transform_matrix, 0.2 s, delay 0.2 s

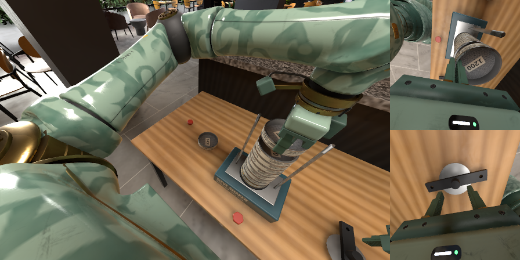R 449 -324 93, 0 -1 -100, -99 -12 0, 56. L 417 10 325, 0 0 -100, 100 0 0, 4. Base. Camera 159 50 574, 51 43 -74, 64 -77 0
right matrix: 0.117 -0.993 0.001 0.449 -0.993 -0.117 -0.007 -0.324 0.007 0.000 -1.000 0.093; gripper: 0.056
left matrix: -0.003 1.000 -0.002 0.417 1.000 0.003 -0.003 0.010 -0.003 -0.002 -1.000 0.325; gripper: 0.004
base: 0.000 0.000 0.000

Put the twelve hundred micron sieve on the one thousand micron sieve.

left matrix: -0.003 1.000 0.009 0.416 1.000 0.003 -0.016 0.007 -0.016 0.009 -1.000 0.310; gripper: 0.000
